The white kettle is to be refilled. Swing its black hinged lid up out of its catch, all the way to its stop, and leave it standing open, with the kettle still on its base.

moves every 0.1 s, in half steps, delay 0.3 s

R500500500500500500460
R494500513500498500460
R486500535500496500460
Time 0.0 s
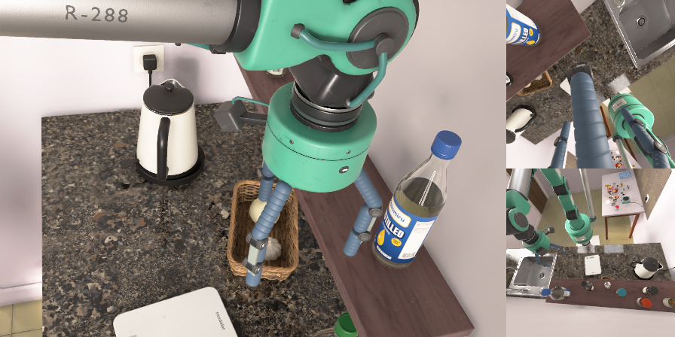C544 R525617342500600500539500408128e406535296

R479502563500494500460
R474504580500492500460
R469508595500490500462
R463510605502488500500
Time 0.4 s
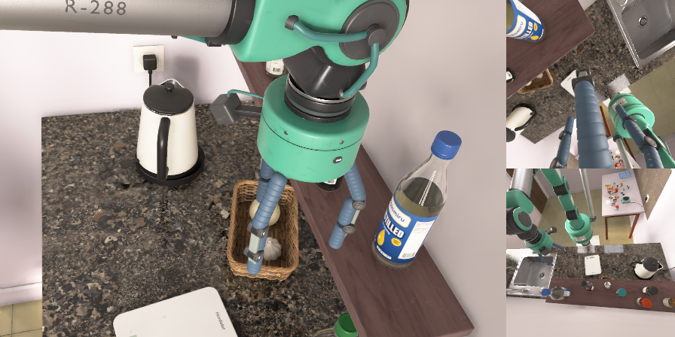C544 R522617351500600500542500409088e406535298

R461514609502488500500
R463518609502488502500
R463520609502488502500
R465522608502486502500
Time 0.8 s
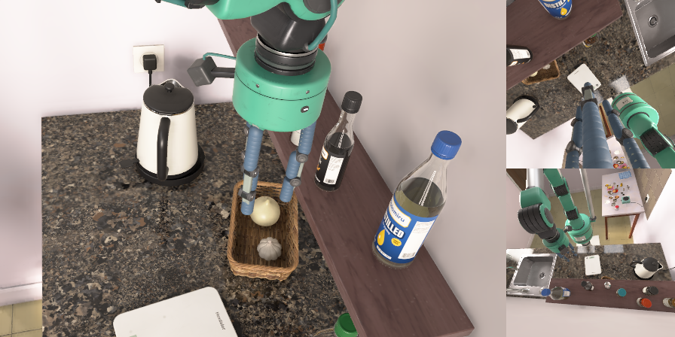C544 R515619369501600499549499413051e407535303

R463524607502486500500
R463528609502488500500
R463528607502488502500
R463530607502488502500
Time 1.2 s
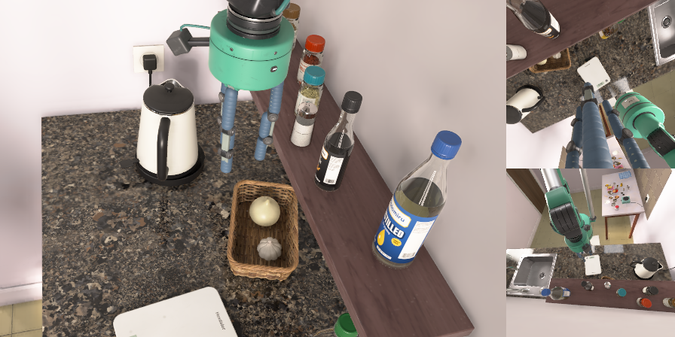C544 R508624392500600499557499418051e410537311

R467532606502488502500
R465532604502488502500
R465534606502488500500
R465538606502488500500
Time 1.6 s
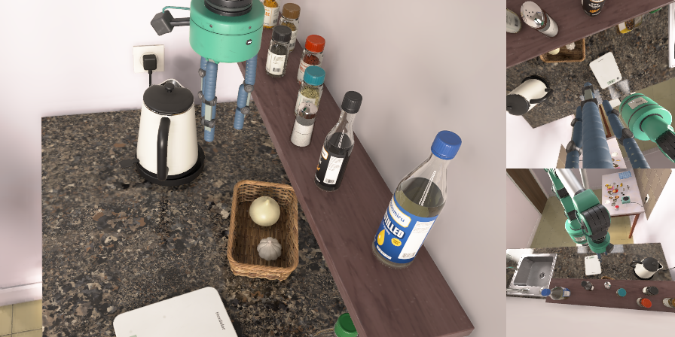C544 R500630414500600499563499423051e414541322

R465538604502488502500
R466540604502488502500
R466540604502488500500
R465540604504488499500
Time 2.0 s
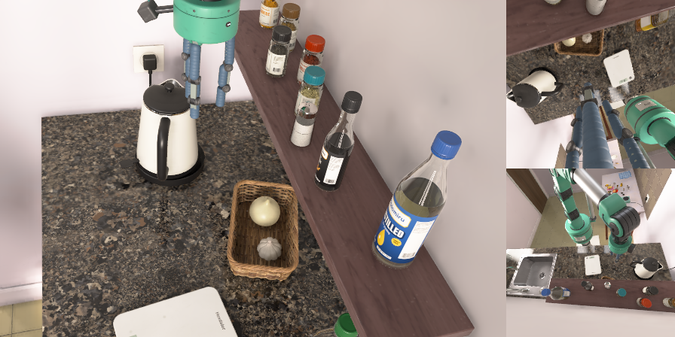C544 R492637436500600499570499428051e417546335

R466542602504488501500
R466544602502486502500
R466546602502486500500
R466548600502488500500
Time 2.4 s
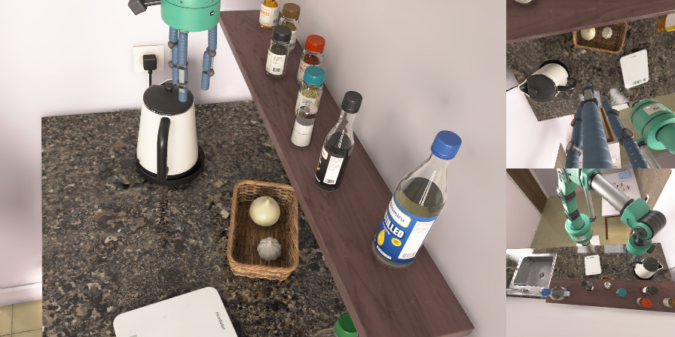C544 R485646457500600499576499435051e420553350

R467550598502488500500
R468552600502488500500
R471550593502488500500
R474546580502490502500
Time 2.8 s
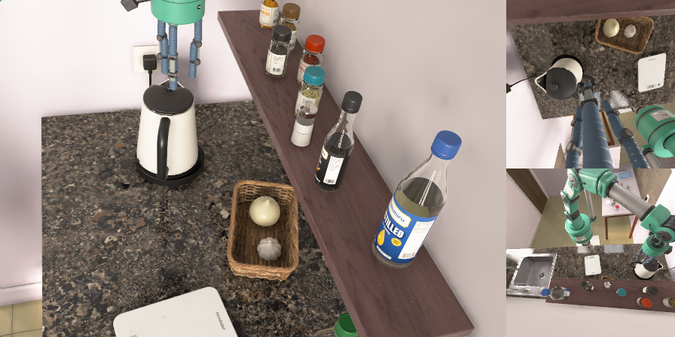C544 R477657481500600499582499443051e421564366

R481540563502492502500
R486532545
R491516526502496500500
R498506509502498500500
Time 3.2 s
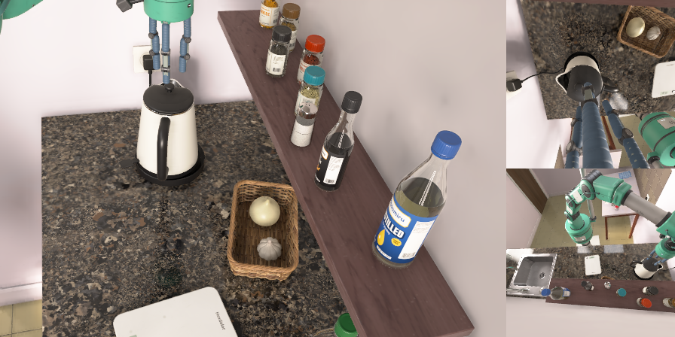C544 R472665495500600499586500448051e422576380

hold
hold
R502502500
R505518495
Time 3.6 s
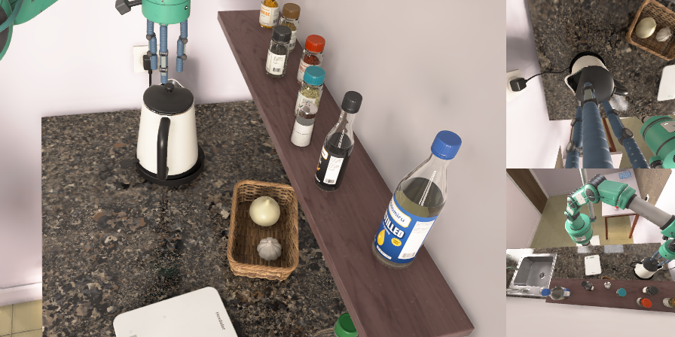C544 R471668499500600499586500450051e422578382

R508532490
R508542488
R506540491
R505532493
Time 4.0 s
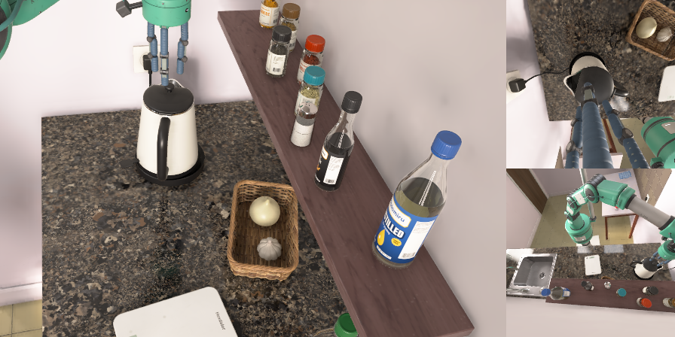C544 R472671498500600500586500450051e422578382

R503524495
hold
hold
hold
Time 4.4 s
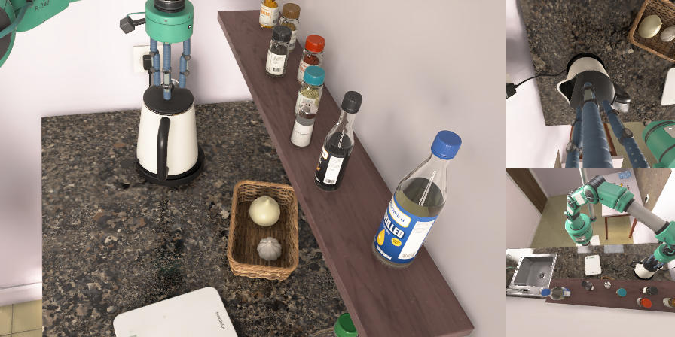C544 R473678496500600500586500450051e423579382

R500500500500500500471
hold
hold
hold
hold
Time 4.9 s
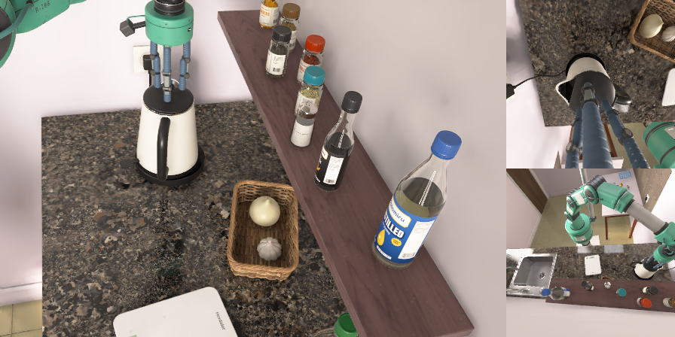C544 R473679496500600500586500450051e423579382

hold
hold
R500500500500500500491
hold
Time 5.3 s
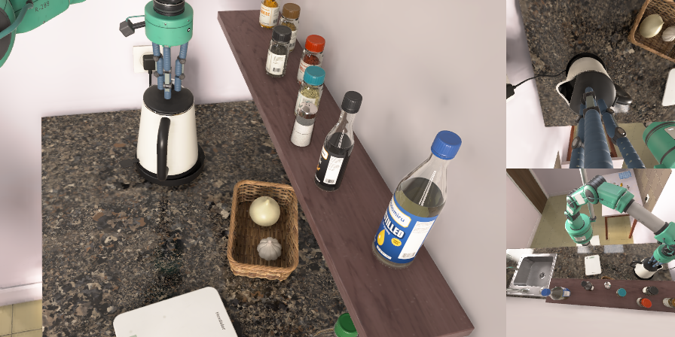C544 R473679496500600500586500450029e423579382

hold
hold
hold
R502498498
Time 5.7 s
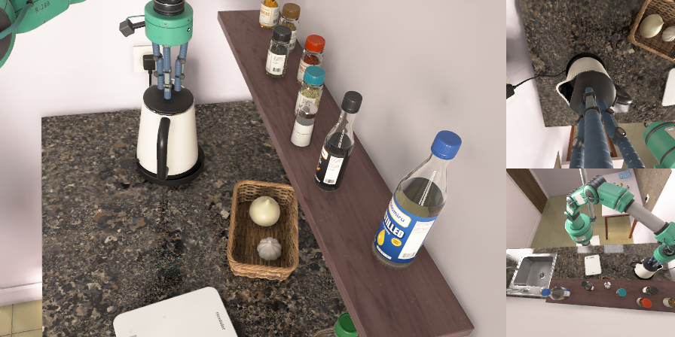C544 R473679497500600500586500449029e423579382

hold
hold
R502498500500500500500
R502496498502500500500
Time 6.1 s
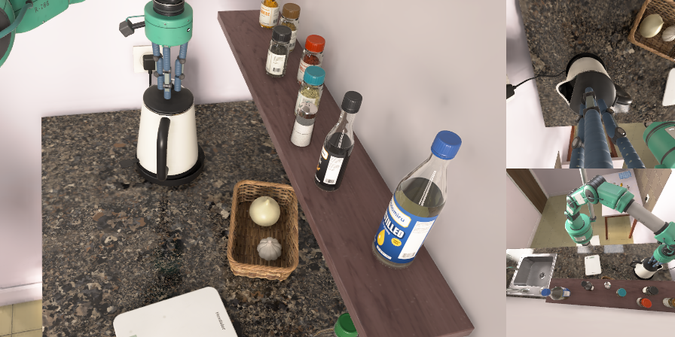C544 R473679496500600500586500449029e423579382

R501490496504500501500
R501482492508500501500
R500474490512500500500
R501470482514500499500
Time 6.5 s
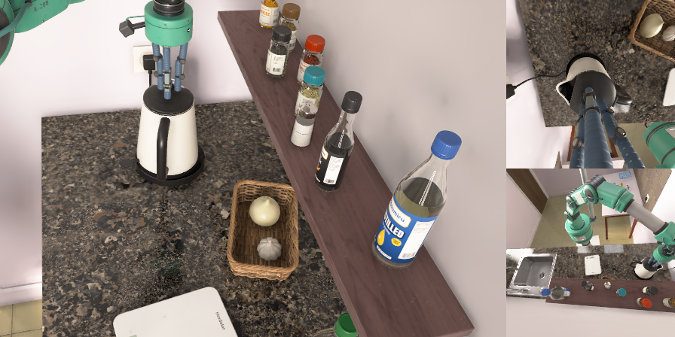C544 R473678496500600502586501449029e423578380

R502468477516500499500
R500466469518500501500
R501466463520500500500
R501472459520500500500
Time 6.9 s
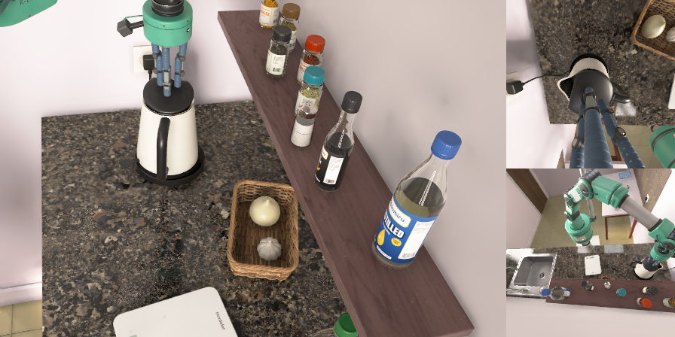C544 R473672493500599514586507450029e421569372

R500476455520500498500
R499482453520500498500
R501488453518500501500
R501494459516500501500
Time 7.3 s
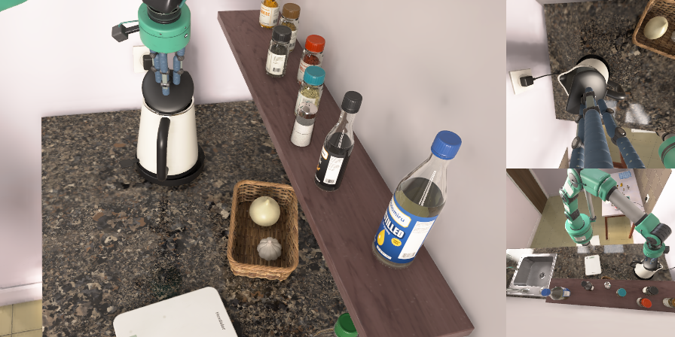C544 R473667486500596527586513451029e417558357

R500498465514500499500
R501500471510500500500
R500500478508500501500
R500500488
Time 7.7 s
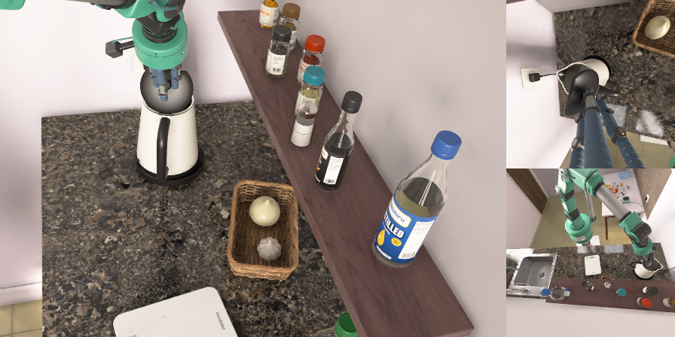C544 R473666477501592540586520453029e414552344

R501500494
hold
hold
R500498498500500500511
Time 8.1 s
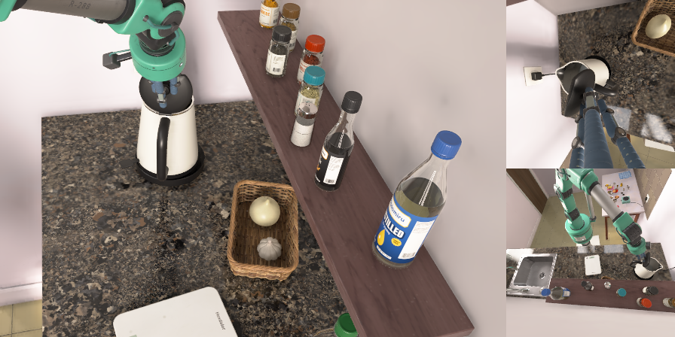C544 R473666475500590544586522454029e413551340

hold
hold
hold
hold
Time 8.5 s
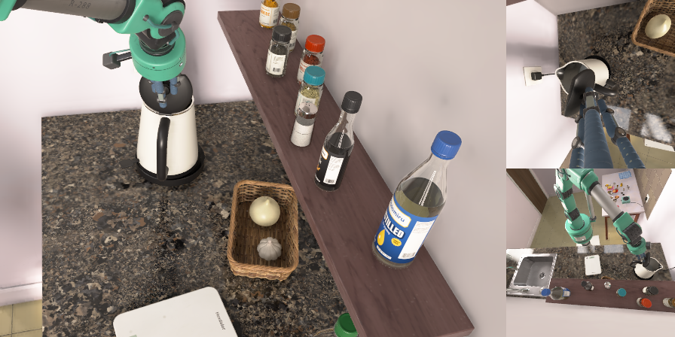C544 R473666474500590544586522454029e413551340

hold
R500498500
R501484494
R500466488
R499444484
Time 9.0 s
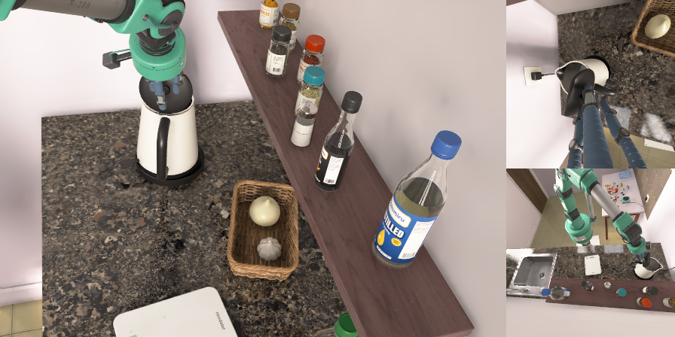C544 R473666474500590544586522454040e413551340

R499430486500500500540
R501424492500500500540
R501422496500500500540
R500432500500500500540
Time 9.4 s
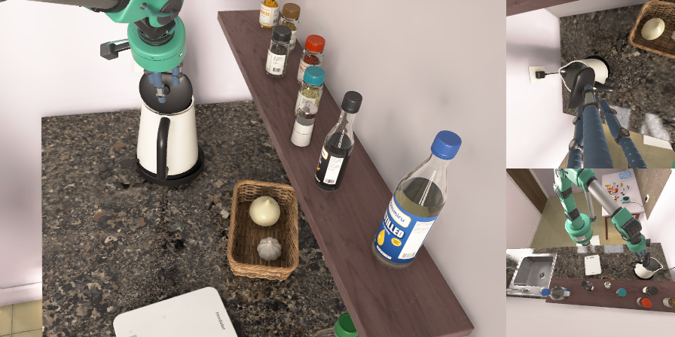C544 R472656472501590544586522454040e411547335

R500450500498500500540
R500474500498500500540
R500490500500500500520
hold
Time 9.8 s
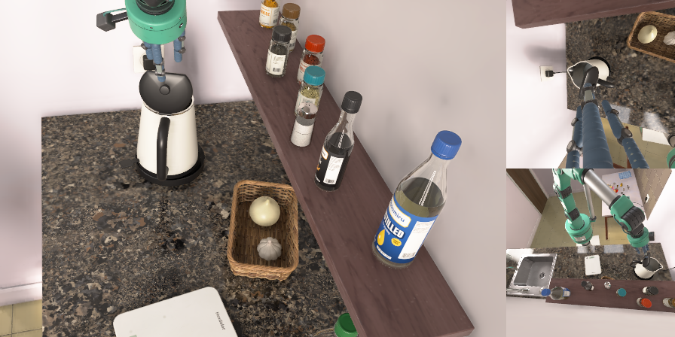C544 R473642471501590544586522454079e409545332

hold
hold
hold
hold
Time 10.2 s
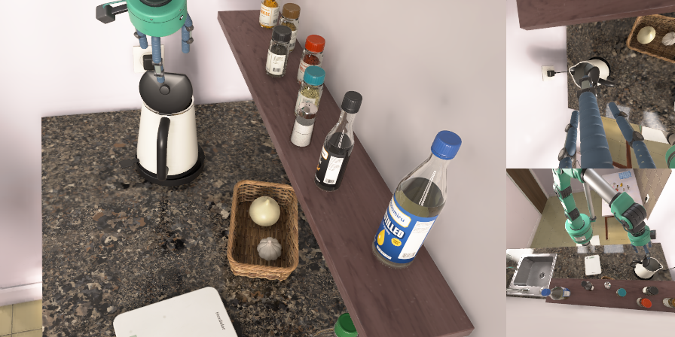C544 R473641471501590544586522454088e409545332

hold
hold
hold
hold
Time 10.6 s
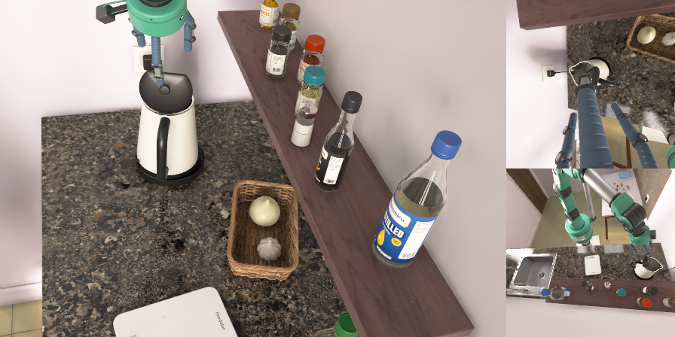C544 R473641471501590544586522454091e409545332

hold
hold
hold
hold
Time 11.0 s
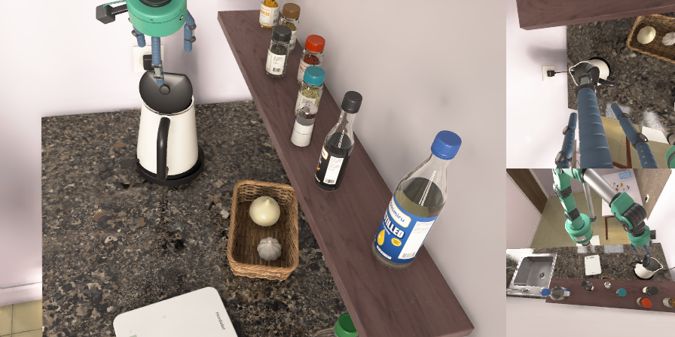C544 R473641471501590544586522454091e409545332

done
